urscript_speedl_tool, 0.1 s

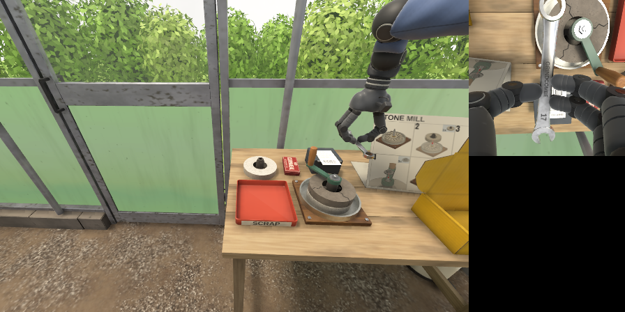R 420 318 592, -4 100 -4, -99 -3 11, 10, tips 0 -18 160, 15 14 161, -15 14 161. Base. Head 7 32. Camera 1332, 0 54 84, 100 0 0

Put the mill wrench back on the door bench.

speedl(in_tool([-0.162, 0.161, -0.001, 0.03, 0.01, 0.99]), a=5)
rq_move(255)
set_thumb([0.000, 0.000, 0.000])
set_index([0.000, 0.000, 0.000])
set_middle([0.000, 0.000, 0.000])
set_base([0.000, 0.000, 0.00])
set_head([0.00, 0.00])
